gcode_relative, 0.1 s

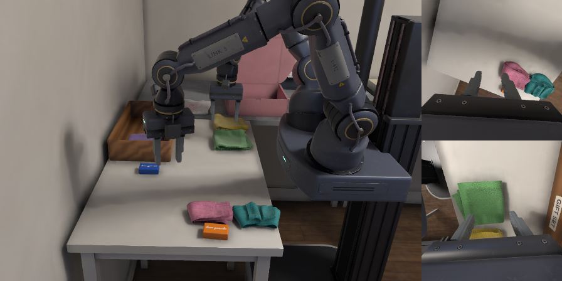R 356 -150 872, 1 0 -100, 100 -1 1, 70. L 515 278 932, 3 -8 -100, -94 -34 0, 40. Base. Camera 440 1113 1371, -3 -91 -42, -100 2 3

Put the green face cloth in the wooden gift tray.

T1 G91 G1 X-0.2 Y0.1 Z-2.5
